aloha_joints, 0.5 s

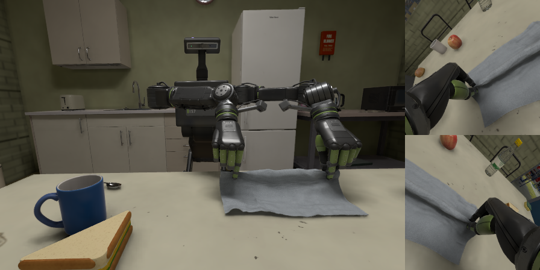R joints 88 -11 -91 52 -125 71 -114, 606 133 806, 0 0 -100, 100 4 0, 0, tips 15 39 126, 16 52 126, 6 44 66, -10 40 59, -21 40 53. L joints 90 60 -94 85 71 -54 33, 593 369 805, -1 0 -100, -100 -3 1, 0, tips 15 -41 125, 16 -55 127, 7 -44 64, -10 -41 57, -22 -41 52. Torso joints 263. Camera 1056 93 989, -98 -9 -18, -9 100 -2
[1.573, 1.055, -1.633, 1.492, 1.240, -0.949, 0.582, 0.00, 0.015, -0.041, 0.125, 0.016, -0.055, 0.127, 0.007, -0.044, 0.064, -0.010, -0.041, 0.057, -0.022, -0.041, 0.052, 1.535, -0.190, -1.581, 0.902, -2.183, 1.243, -1.982, 0.00, 0.015, 0.039, 0.126, 0.016, 0.052, 0.126, 0.006, 0.044, 0.066, -0.010, 0.040, 0.059, -0.021, 0.040, 0.053, 0.263]

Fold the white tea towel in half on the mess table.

[1.680, 1.151, -1.577, 1.654, 1.292, -1.137, 0.596, 0.00, 0.017, -0.061, 0.117, 0.020, -0.034, 0.118, 0.006, -0.044, 0.063, -0.011, -0.042, 0.056, -0.021, -0.041, 0.051, 1.621, -0.121, -1.500, 1.120, -2.133, 1.427, -1.920, 0.00, 0.017, 0.061, 0.118, 0.020, 0.032, 0.117, 0.006, 0.044, 0.063, -0.010, 0.042, 0.056, -0.021, 0.041, 0.051, 0.262]
